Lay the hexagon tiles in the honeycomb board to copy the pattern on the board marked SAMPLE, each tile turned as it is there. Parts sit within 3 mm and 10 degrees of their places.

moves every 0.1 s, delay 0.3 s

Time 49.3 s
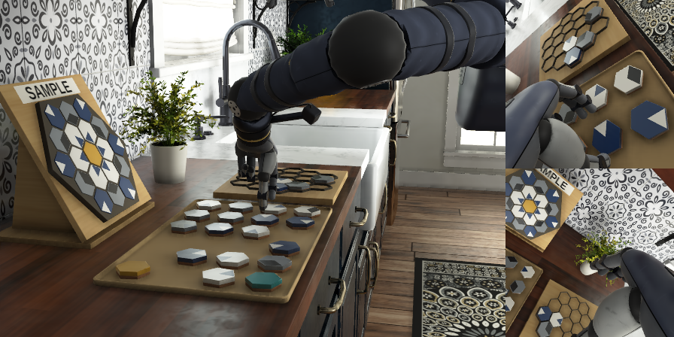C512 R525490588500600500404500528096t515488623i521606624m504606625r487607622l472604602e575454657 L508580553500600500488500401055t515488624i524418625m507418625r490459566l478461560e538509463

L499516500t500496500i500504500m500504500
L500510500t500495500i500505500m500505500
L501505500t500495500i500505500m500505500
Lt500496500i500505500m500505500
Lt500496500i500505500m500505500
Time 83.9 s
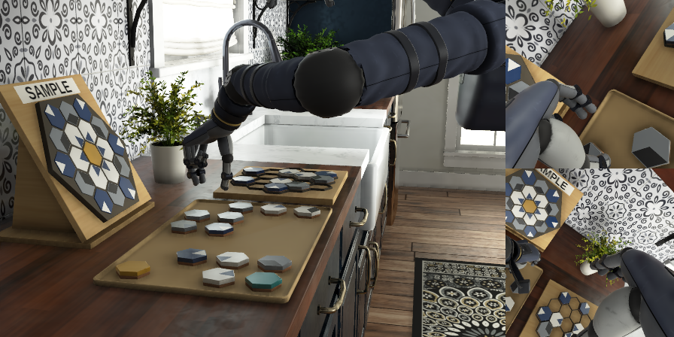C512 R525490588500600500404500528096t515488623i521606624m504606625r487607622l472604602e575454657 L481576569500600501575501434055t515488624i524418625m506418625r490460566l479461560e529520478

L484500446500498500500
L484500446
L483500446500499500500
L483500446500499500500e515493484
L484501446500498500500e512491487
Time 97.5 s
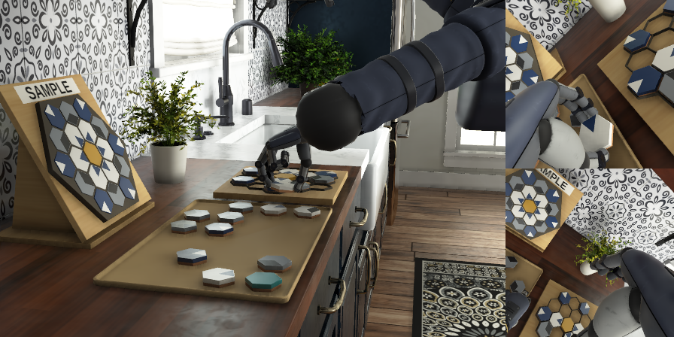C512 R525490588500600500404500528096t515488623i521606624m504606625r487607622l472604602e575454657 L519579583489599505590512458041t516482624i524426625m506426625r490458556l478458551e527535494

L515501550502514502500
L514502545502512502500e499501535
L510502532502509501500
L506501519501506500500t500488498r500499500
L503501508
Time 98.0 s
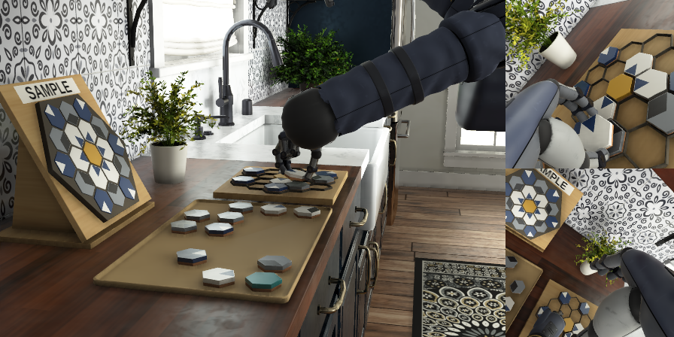C512 R525490588500600500404500528096t515488623i521606624m504606625r487607622l472604602e575454657 L527579609487599510577516438041t516482624i524426625m506426625r490458556l478458551e525538512

hold
hold
hold
L500504500
L500508500
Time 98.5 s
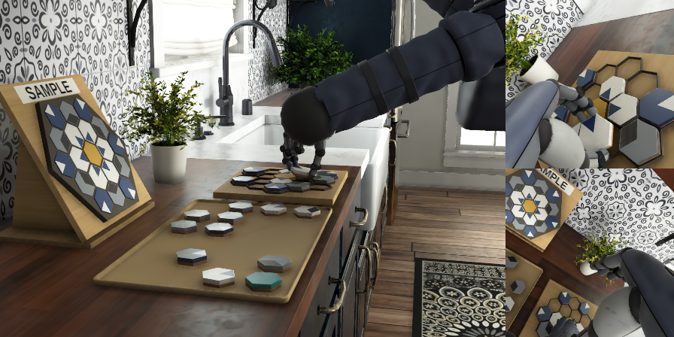C512 R525490588500600500404500528096t515488623i521606624m504606625r487607622l472604602e575454657 L530580619488599512571517431041t515482624i524426625m506426625r490457556l478458551e525538520

L500510500
L499508500t500491499i499505499m500504499
L500505500t500497500i500502500m500501500
L500503500t500501500i500499500m500499500
Lt500502500i500498500m500498500
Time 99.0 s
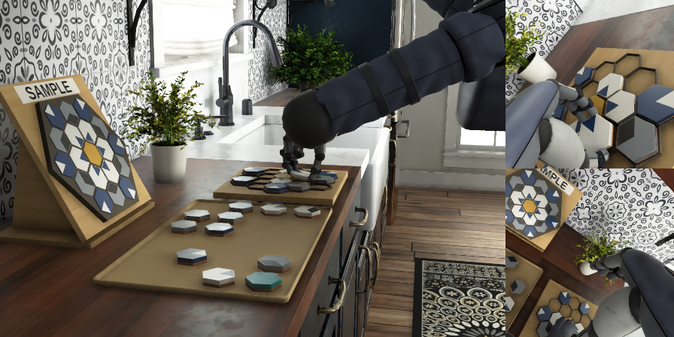C512 R525490588500600500404500528096t515488623i521606624m504606625r487607622l472604602e575454657 L530583619488599512571517432041t515482624i524426625m506426625r490457556l478458551e526539519

Lt500503500i500496500m500496500
L500499500t500504500i500495500m500495500
L500498500i500495500m500493500r500501502l500501501
L500494500m500496500r500502506l500502505
L500490499r500501504l500501504
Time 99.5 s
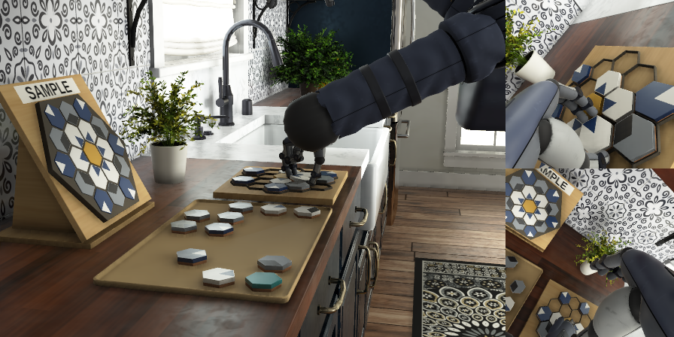C512 R525490588500600500404500528096t515488623i521606624m504606625r487607622l472604602e575454657 L530584619488599512571517432048t515486625i524422625m506423625r490457556l478458551e526540519

L499486494l500501503
L496484486500501500500r500500502l500500502e494488486
L492487473e494486471
L488492460499501499500r500500502l501500502e497487457
L486496452499502498500r500500502e502487448
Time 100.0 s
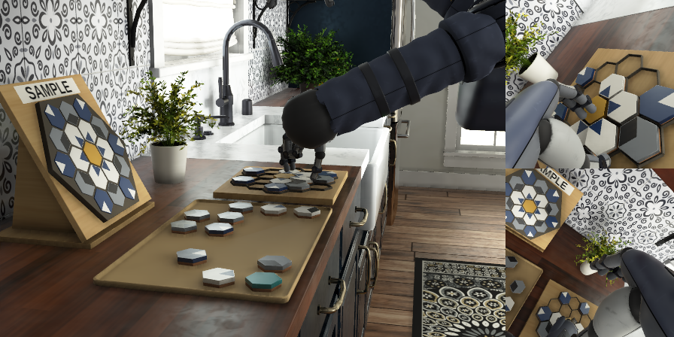C512 R525490588500600500404500528096t515488623i521606624m504606625r487607622l472604602e575454657 L529580618488599512571517431055t515488625i524419625m506418625r490459561l478460556e525537517

L485498449498502499500r500500502l500500502e506486443
L485499448498502499500l500500502e511485443
L485500449498502498500r500501501e515483443
L484500449499503498500r500501501e520481444
L484500449499503499500r500501501e524480447
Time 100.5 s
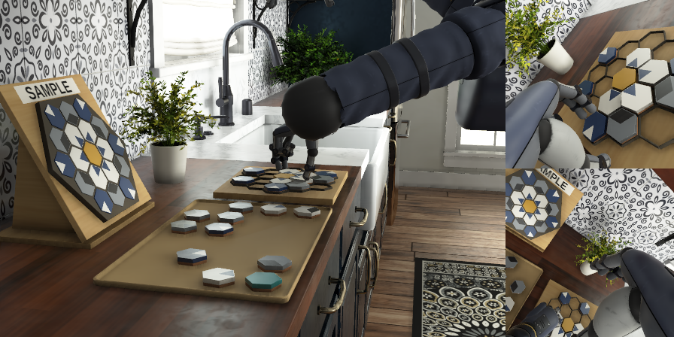C512 R525490588500600500404500528096t515488623i521606624m504606625r487607622l472604602e575454657 L522576594489599510569515429055t515488625i524419625m506418625r490459564l478461559e527529489

L485500448498502499500e527479451
L485500448498502498500e530478455
L485500448498502498500e533479458
L484500449498502499500e533480464
L484501449499502499500
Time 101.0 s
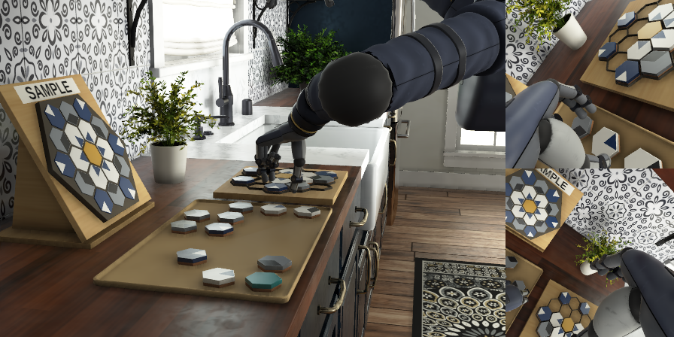C512 R525490588500600500404500528096t515488623i521606624m504606625r487607622l472604602e575454657 L515576569492599509566512426055t515488625i524419625m506418625r490460566l478461560e537521466

L484500449499502499500
L485500448498502498500
L485500448498502498500
L485500449498502499500
L485500449498502499500
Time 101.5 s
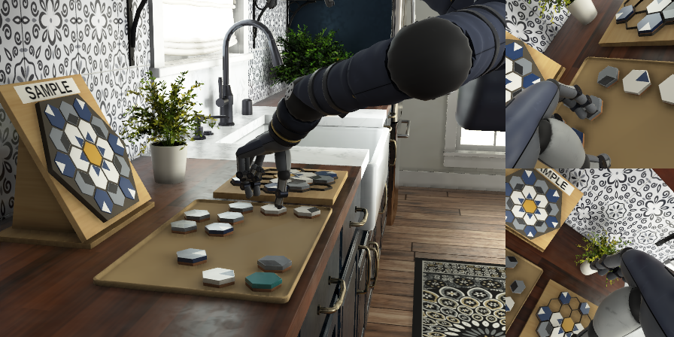C512 R525490588500600500404500528096t515488623i521606624m504606625r487607622l472604602e575454657 L506576538495600506563508423055t515488625i524419625m506418625r490460566l478461560e558509445

L484500449498503499500
L484501448
L485502448499502499500
L485504449498503498500
L486506452
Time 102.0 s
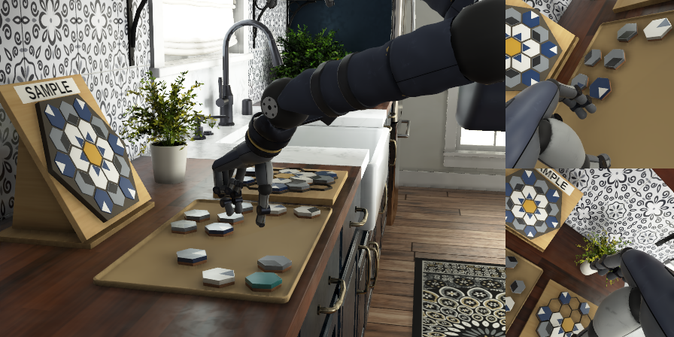C512 R525490588500600500404500528096t515488623i521606624m504606625r487607622l472604602e575454657 L498576510497600503560504420055t515488625i524419625m506418625r490460566l478461560e571505439

L487507458498502499500
L491506469
L494505481499501500500
L497503491
hold
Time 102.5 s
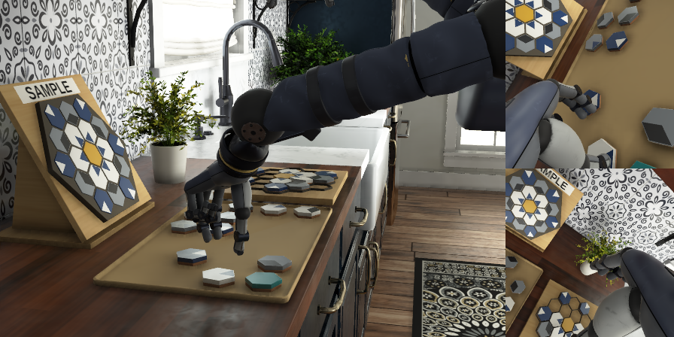C512 R525490588500600500404500528096t515488623i521606624m504606625r487607622l472604602e575454657 L491579484500600501558501418055t515488625i524419625m506418625r490460566l478461560e572505438

hold
L501509501
L501517501500499500500
L500519500
L500516500t500496500i500504500m500504500
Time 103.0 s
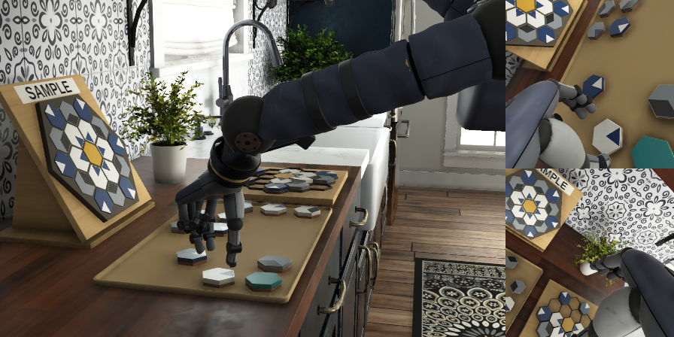C512 R525490588500600500404500528096t515488623i521606624m504606625r487607622l472604602e575454657 L489581481500600500557501418055t515488625i524419625m506418625r490460566l478461560e572505439

L500510500t500495500i500505500m500505500
L500504500t500495500i500505500m500505500
Lt500496500i500505500m500505500
L501500500t500496500i500505500m500505500
Lt500501500i500501500m500501500
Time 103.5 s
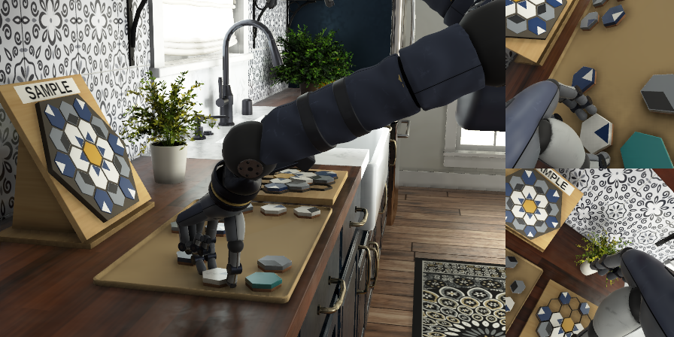C512 R525490588500600500404500528096t515488623i521606624m504606625r487607622l472604602e575454657 L490589481500600500558500418047t515485625i524422625m506422625r490460566l478461560e570507440

L500499500t500496499i500501499
L500493500t501491498i499503499m500502499r500499498l501500498
L500486501t501487498i499505499m500505499r500500497
L501481507500501500500t501489499r500500497l501500497
L503480515500502500500i500507500m500506499r500500497
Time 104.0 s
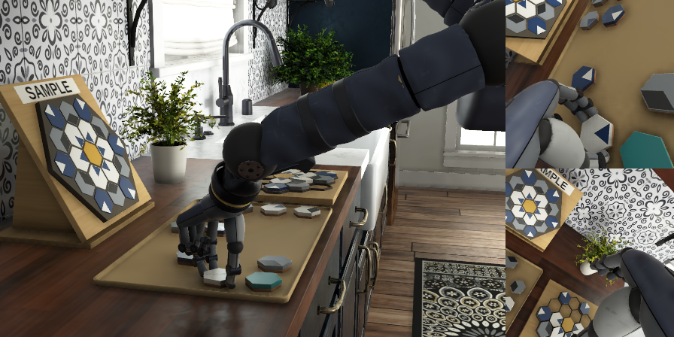C512 R525490588500600500404500528096t515488623i521606624m504606625r487607622l472604602e575454657 L490588481500600500558500418044t515483624i524425625m506424625r490460566l478461560e570506439

L505484528499504500500i500507499r500500497l500500498
L506488541500507500500t500489498r500500497l500500498
L507494550500508500500
L507498554500508500500i499505499r500500497l500499498e480503509
L508500555500509500500e475503511
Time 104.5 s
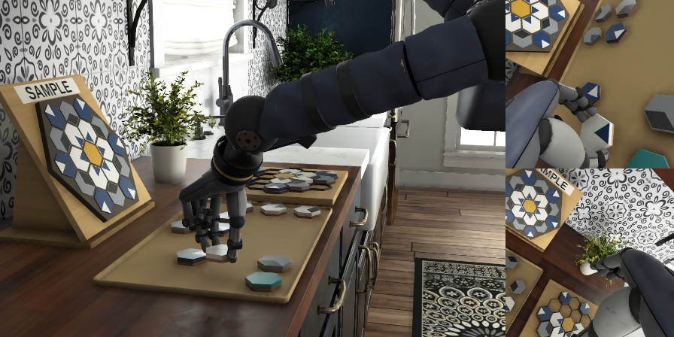C512 R525490588500600500404500528096t515488623i521606624m504606625r487607622l472604602e575454657 L491580487500600500555500417042t515482625i524426625m506425625r490460561l479460556e571505439

L508500555500509500500r500499498l500499498e473503514
L508499554500509500500
L509499554501509500500
L509500554501508500500t501489498r499499499l500499498
L508500555500508500500
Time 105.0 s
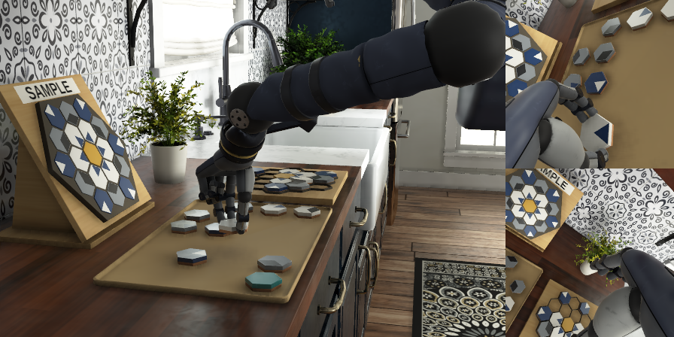C512 R525491588500600500404500528096t515488623i521606624m504606625r487607622l472604602e575454657 L494579516500600500541500409042t515482624i524426625m506425625r491460558l479459553e560507444

L508499555500509500500
L508499554500509500500r500498499e468504532
L508500554500509500500e469502534
L508500554501508500500
L508500554501508500500
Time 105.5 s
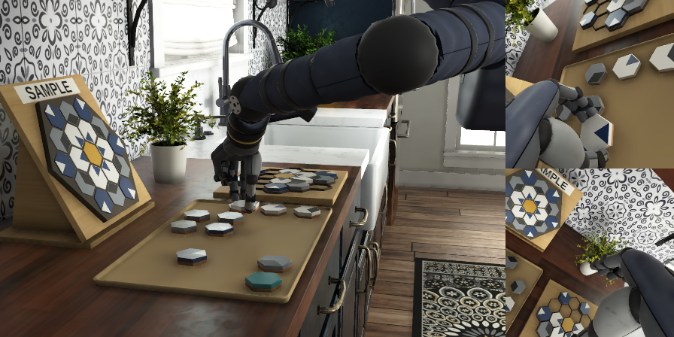C512 R525490588500600500404500528096t515488623i521606624m504606625r487607622l472604602e575454657 L499579545500600500526500403042t515482624i524426625m506425625r490458556l478458551e544511456

L509499554500509500500
L508499554500509501500e477503545
L508499554500508501500e480503547
L508499554501508500500e483504549
L509500554501509500500e487506549
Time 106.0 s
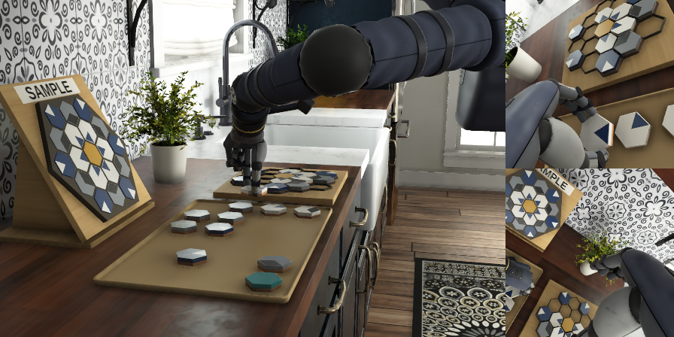C512 R525490588500600500404500528096t515488623i521606624m504606625r487607622l472604602e575454657 L503579577500600500508500400042t515482624i524426625m506425625r490457556l478458551e526514482

L508499554501509501500e490505551
L508500554500508500500e493504554
L508501554500508500500
L508501554501509501500
L508503550501508501500
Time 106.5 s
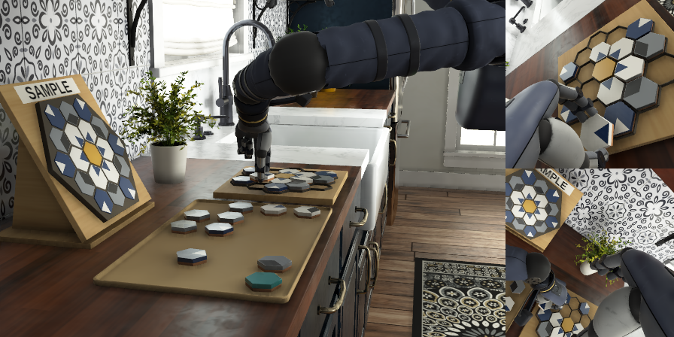C512 R525490588500600500404500528096t515488623i521606624m504606625r487607622l472604602e575454657 L507579607500600500492500400042t515482624i524426625m506425625r490457556l478458551e519516510

L507504545500507500500
L506503533500505500500
L504502520501503501500
L501501508
L500500502
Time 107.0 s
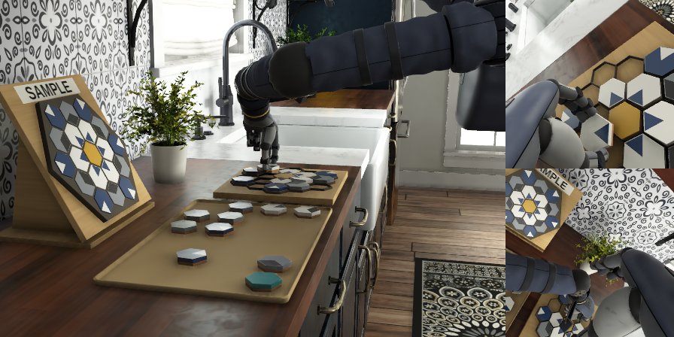C512 R525490588500600500404500528096t515488623i521606624m504606625r487607622l472604602e575454657 L511580632501600500478500402042t515482624i524426625m506425625r490457556l478458551e521520533

L500499500500500500500
L500500500
hold
L500501500e499496501
L500505500e500498502
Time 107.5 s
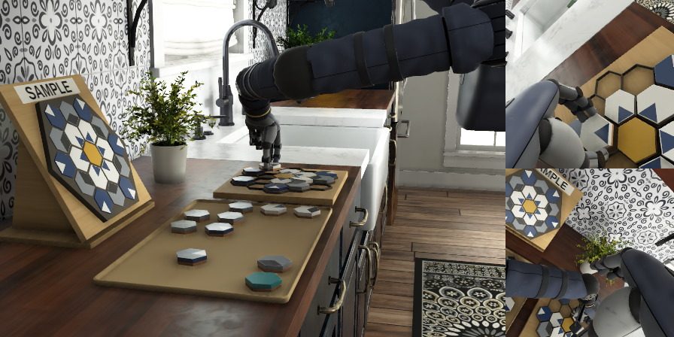C512 R525490588500600500404500528096t515488623i521606624m504606625r487607622l472604602e575454657 L512581637500600500476500403042t515482624i524425625m506425625r490457556l478458551e523522538

L499509499e501503502
L500511499e502507501
L500508500t501492499i500504500m500504499
L500505501t500497500i500501500m500502500
Lt500501500i500499500m500499500
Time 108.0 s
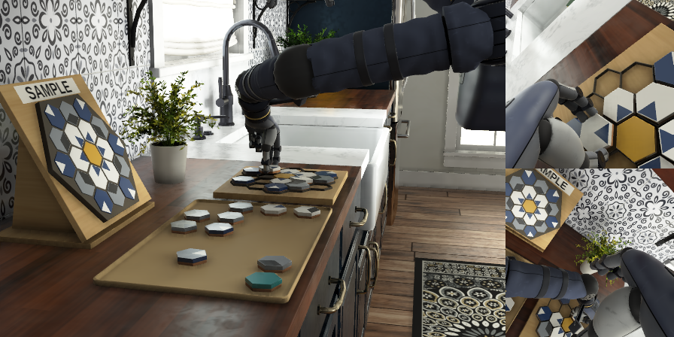C512 R525490588500600500404500528096t515488623i521606624m504606625r487607622l472604602e575454657 L512584637500600500476500403042t515482624i524425625m506425625r490457556l478458551e523522539

Lt500502500i500498500m500498500
L500500499t500503500i500497500m500496500
Lt500504500i500496500m500496500
L500498500t500504500i500495500m500495500r500502504l500502504
L500493500r500501503l500501503
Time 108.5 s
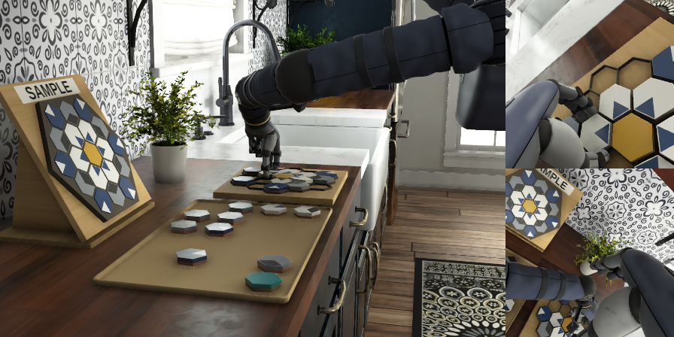C512 R525490588500600500404500528096t515488623i521606624m504606625r487607622l472604602e575454657 L512585637500600500476500403045t515484624i524424625m506424626r490457556l478458551e524523539

L500488499r500502506l501502505
L498484493r500501504
L497482485500501500500r500500504l500500502
L493485471r500500502l500500502
L489490458500501500500r500500502
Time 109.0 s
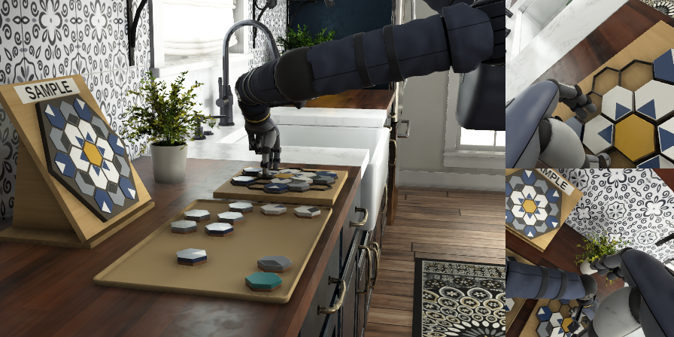C512 R525490588500600500404500528096t515488623i521606624m504606625r487607622l472604602e575454657 L512583637500600500476500403055t515488624i524418625m506418626r490458560l478460554e523522539

L486495449500502500500r500500502l501501502e493495454
L486498446r500500502l500500502e496496452
L487500445500502499500r500501501e500500452
L487500446499503499500r500501501l500500501e504501453
L486500446e506500457
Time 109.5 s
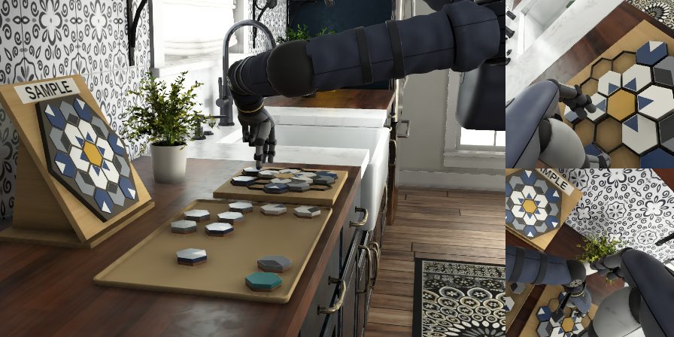C512 R525490588500600500404500528096t515488623i521606624m504606625r487607622l472604602e575454657 L506576617499600500473500404055t515488624i524418625m506418626r490459565l479461558e519518516

L486500446500502500500e508500458
L486501445500502500500e510500459
L486501445499502499500e512500462
L486500445499502499500e513498465
L486499446500502500500e513497468
